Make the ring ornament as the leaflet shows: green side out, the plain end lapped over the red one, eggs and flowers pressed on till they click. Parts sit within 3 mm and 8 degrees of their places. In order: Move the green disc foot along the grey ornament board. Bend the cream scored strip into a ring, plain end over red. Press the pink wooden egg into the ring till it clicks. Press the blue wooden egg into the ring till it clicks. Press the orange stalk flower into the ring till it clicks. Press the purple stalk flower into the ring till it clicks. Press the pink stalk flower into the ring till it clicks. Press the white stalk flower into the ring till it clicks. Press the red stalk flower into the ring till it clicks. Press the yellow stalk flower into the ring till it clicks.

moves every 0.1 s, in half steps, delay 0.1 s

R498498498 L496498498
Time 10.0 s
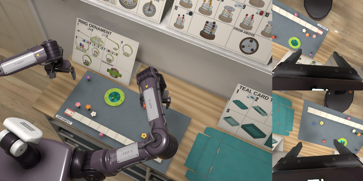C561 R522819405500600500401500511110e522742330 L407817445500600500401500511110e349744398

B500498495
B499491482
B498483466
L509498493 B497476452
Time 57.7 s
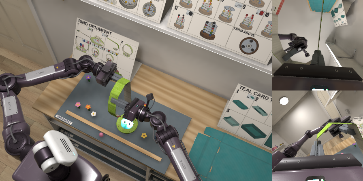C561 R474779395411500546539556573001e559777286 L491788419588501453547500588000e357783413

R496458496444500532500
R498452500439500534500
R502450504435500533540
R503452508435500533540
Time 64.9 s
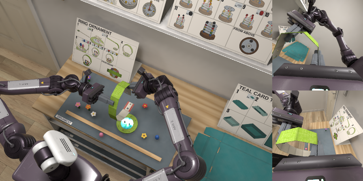C561 R491795419432564536547500588001e545746312 L477788394589500454460450423000e340775403

R500498496498504478500 L488496495480506493500
R496496496498504472500 L482498497475508490500
R496496496498504468500 L478496496471510488500
R500498498499506464500 L478498496469512488500
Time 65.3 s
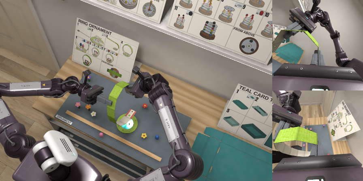C561 R491794419444574537549493587001e541740312 L474787393586486451453442434000e340778403

R500496496499506462500e455458517 L478500498469516486500
R500498496499506462500 L476502500467518486500
R500498496497506462500e446462522 L476504500469520486500
R500496496497506462500e446468524 L474504502471522486500
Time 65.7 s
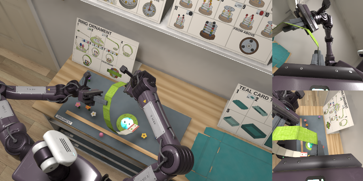C561 R491794419468586539549480585001e532731313 L469788394577463447439434457000e343786405

R498496496499506462500 L474506502471524486500
R498496496499506464500e444472524 L476508504475526488500
R498496494498506466500e450482526 L478510504477524488500
R498498494498504470500 L482510503481522491500
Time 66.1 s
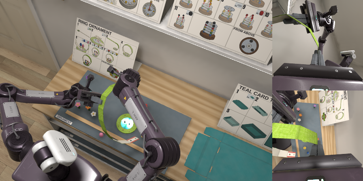C561 R490793419494592540546467583001e521724317 L463789395561444444426435484000e350797408

R500498496498504476500 L486508503485520491540
R500498496499502486500 L492504501492510493540
L498502498498502498540
L502498496500500500540
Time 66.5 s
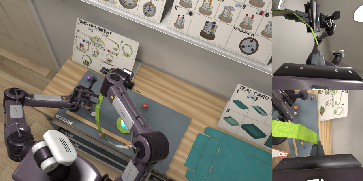C561 R490793419508592539542461582001e512721320 L460791396551436443421439498006e356808408

L502498494500500500537
hold
hold
hold
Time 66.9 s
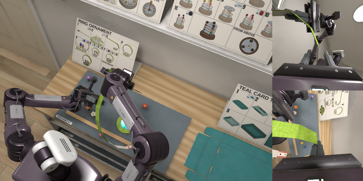C561 R490793419508592539542462582001e512721320 L460791396551435443421439498050e356808408

L500500500500500500510
L489514511e495526488
L476530524502500502520e488542477
L466538530502500506500e484538475
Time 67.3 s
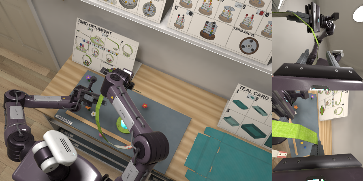C561 R490793419508592539542462582001e512721320 L458794399552436443421438498074e354812405

R502500496500502500500 L464536531503498510500e474520476
R509510493496514502500 L464532529510496529500
R515524485492528505500 L462532529515494549500
R519534481491538507500 L458530531516492557500
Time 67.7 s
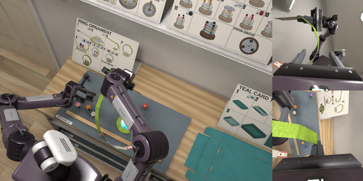C561 R491795418510593536549464580001e512721321 L450801406562448441433426494080e347811402

R523538482489542509500 L458532529518490557500
R525536482489540509500 L462530525516492553500
R525534482489538507500 L464528525515494549500
R523534482489538507500 L468526522513494545500
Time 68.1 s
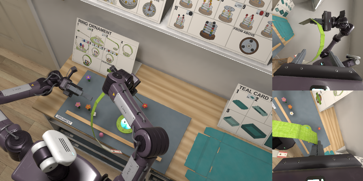C561 R496803415513596525573474563001e513724325 L441809413580485442469407481080e331790395

R521536483489540507500 L473524518513494545500
R523536484489540507500 L479524515513494545510
R526538480489544509500 L487526511515494549500
R530544478487550511500 L496530506516494555500
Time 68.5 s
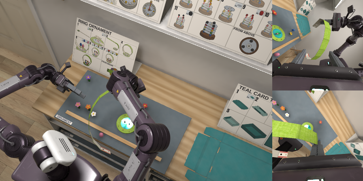C561 R500811412513598513590483540001e515728331 L435814418583517447501404471080e325783389

R532548478485554511500 L508530499518492559500
R532550478485554511500 L519530493518492561500
R530548478487552511500 L527530488518492561500
R530544478487550509500 L535528482518492559500e567440549
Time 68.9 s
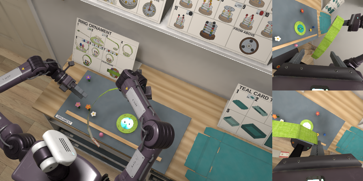C561 R508824407505600496600494496001e521737337 L438822418565563458548422460090e332774396

R528542480487548509500 L540524479518492559500e584430552
R525540482489544509500 L540522479518492559500e603428552
R523536482489540507500 L540522479516492557500e621428545
R521530483491534507500 L537522481516492557500
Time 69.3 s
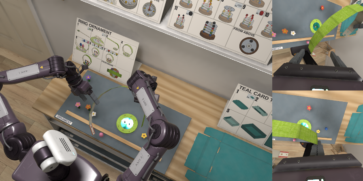C561 R513832404497599487594499466001e525743339 L446827414537587469576452456090e346762404

R513520489496522506500 L537520481518492557500e659428519
R504506494498510502500 L538516479518492557500e673426496
L525510482513494541500e631450485
R498498496
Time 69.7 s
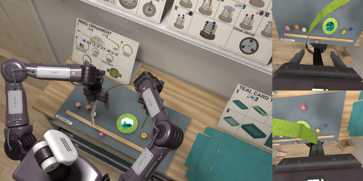C561 R516835403492598484588500453001e528747340 L455831410496598483591496458090e385744407

R496498498
hold
hold
L502500498500500500500
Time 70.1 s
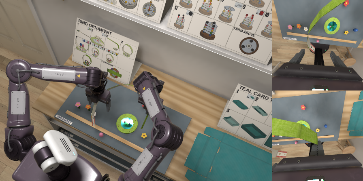C561 R515835403492598485588500453001e528747340 L454831410496598483591497458090e385744406

hold
hold
L475516506498494498470
L455532517496488494500
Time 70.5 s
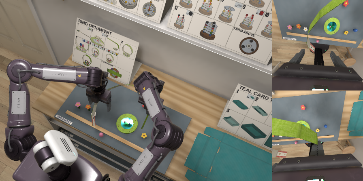C561 R516835403492598485588500453001e528747340 L454832410496598483591497459090e386744406

L450538520497486492500
L457538517497486492500
L471538506
L486536497500498500467
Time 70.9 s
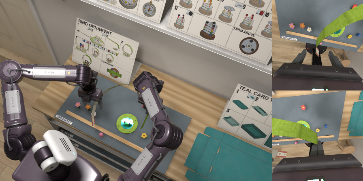C561 R515835403492598485588500453001e528747340 L444841415503598480594491469070e373750409

L499536492
L501534490500500500500
L500520494
hold
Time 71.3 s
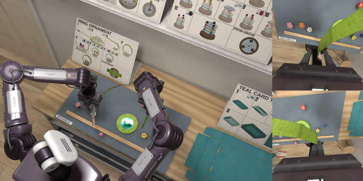C561 R516835403492598485588500453001e528747340 L444848414503598479594491468045e372755411

hold
L500498496500500500460
L500500496500500500460
L500500498500500500460
hold
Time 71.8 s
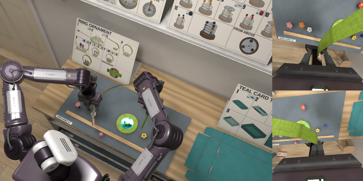C561 R515835403492598485588500453001e528747340 L444849414503598479594491468045e372755411

hold
L498498498500500500468
hold
hold
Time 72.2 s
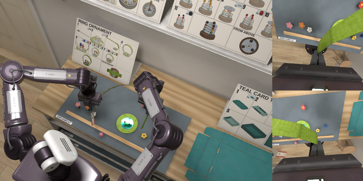C561 R515835403492598485588500453001e528747340 L444849414503598479594490468001e372755411

hold
hold
hold
L500498496
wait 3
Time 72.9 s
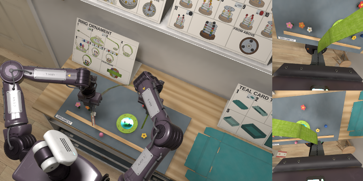C561 R515835403492598485588500453001e528747340 L444849414503598479594490468001e372755411

hold
hold
L500500498
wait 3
R498496496506500498500 L508498499506496494500
R494490494512500495500 L516498499511494491500
R493488491517502493500 L518498499513492487500
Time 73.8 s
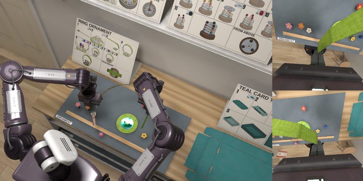C561 R515835403493599488588500453001e529747338 L445849414506598482595489470001e372755411

R492490493519502493500 L520500499515490485500
R492492495519502493500e518492471 L522502500515490483500e484504499
R492496495521502491500 L524506502517490483500
R492498495523502492500 L526508502517490481500
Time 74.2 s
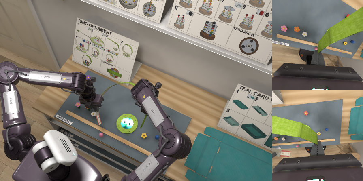C561 R514833402499600502588501452001e534745331 L450849414518598494595481475001e367757411

R492502493523502492500 L526510502518490479500
R492506493523502492500 L528512502518490479500
R490510493525502492500 L528516502518490477500
R490514495525502492500 L528518502520492475500
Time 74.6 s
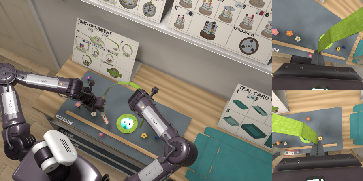C561 R512834401507598519587504451001e539745324 L456852415533594508593469479001e363760411

R490520495525502492500 L528522502520492475500
R490526493525502492500 L530524502518492475500
R492528493525500492500 L530526500518492475500
R492532495525500492500e504512504 L530530500518492475500
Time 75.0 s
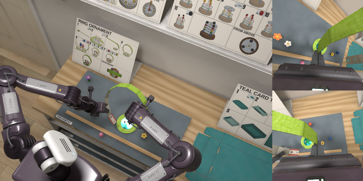C561 R510839401514591538586507450001e542747321 L463857416549584523587455479001e361767412

R490536495525500492500e501514512 L528532500518494475500
R490538497525500492500e503524518 L528532502518496475500e492566505
R492542497523500492500e504532522 L526534502516496475500e488578501
R492544497521500491500e510544523 L524536502516496475500e494576500
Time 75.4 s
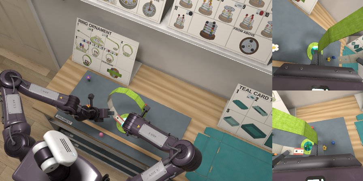C561 R509848400521581554586510451001e543750323 L469865416562570535578443476001e360778414

R494542498521500491500e517558519 L522536502516496477500e502574498
R494544496521500493500e519566513 L522534500514498479500e508572497
R494542496519498493500e520568507 L522534500514498479500e514572495
R496540498516498495500e518562501 L520532499513498481500e519570491
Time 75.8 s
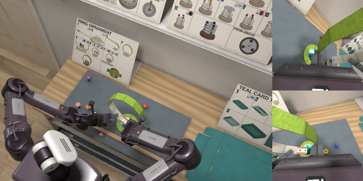C561 R507859400526569567587513453001e547766328 L475874417573554543568433470001e361798413

R496536498514500495500e514552497 L516528499511498483500e517560491
R498520496508500497500e508530497 L508514501e513538493
L502502500
R496498498
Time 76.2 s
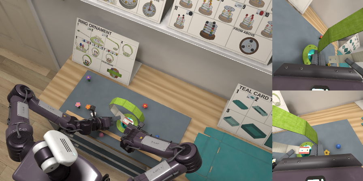C561 R507864401528563572587514453001e549773328 L477878417576546546563429467001e363806411

hold
hold
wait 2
L498506502
L496514504500500500500
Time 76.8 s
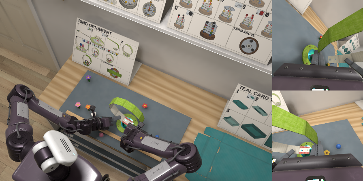C561 R507864401528563572587514453001e549773327 L477878417576546546563429467001e363806411

L496514504
L498510502
L498506498
L498502498
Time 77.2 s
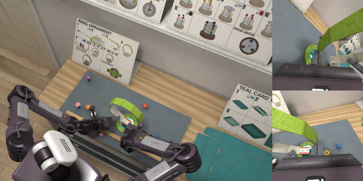C561 R507864401528563572587514453001e549773327 L476881418576546545562429467001e363807411

L498500502
L500500504
L498498502
L496498498
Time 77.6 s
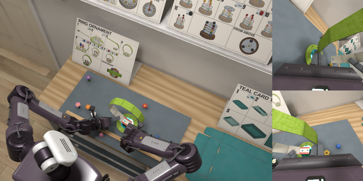C561 R507864401529563572587514453001e549773328 L476882418576546545562429467001e362807411

L498498500
L500500504
L500498504
L498498502
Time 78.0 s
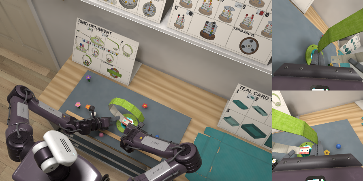C561 R507864401528563572587514453001e549773327 L475882418576546545562429467001e362807411

L498502500
L498506500
L498508500
L498508502e498510496
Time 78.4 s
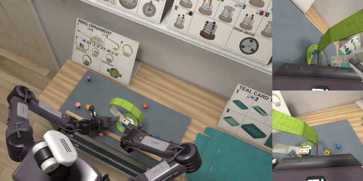C561 R507864401528563572587514453001e549773328 L475882418576546545562429467001e362807411

L498506502e494514494
L498504500e494512494
L498502500
hold
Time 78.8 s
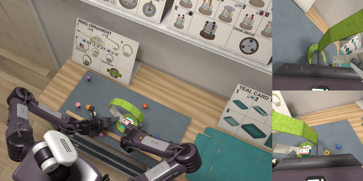C561 R507864401529563572587514453001e549773328 L475884418576546545562429467001e361809409

hold
hold
hold
L500506500
R496500498500498504500 L500514500
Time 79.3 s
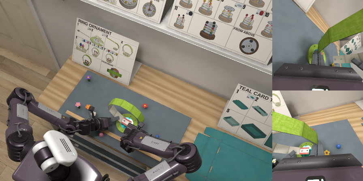C561 R507864401528563572587514453001e549773328 L475884419576546545562429467001e361809409

R494508500505498514500e514498477 L500514500
R490514499510498525500e521504463 L498512500
R490516499516498533500e521510457 L500508498
R490516501517498537500e523522456 L500506498
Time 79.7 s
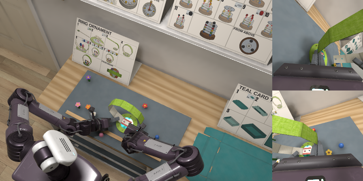C561 R506866401523562575585524454001e551773323 L474887419576546545562429467001e362811409

R488516503521498542500e521546457
R486520505523496544500e519566455
R488522503525496546500e515576455
R490522503525498546500e509576455
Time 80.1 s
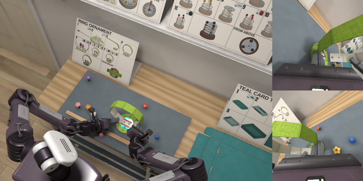C561 R503871403503552585571559462001e556787312 L474888419576546545563429467001e362812409

R490520503523498544500e501576462
R490520503521498542500e494574468
R490518501519498537500e492562475
R492516501518498533500e489554483
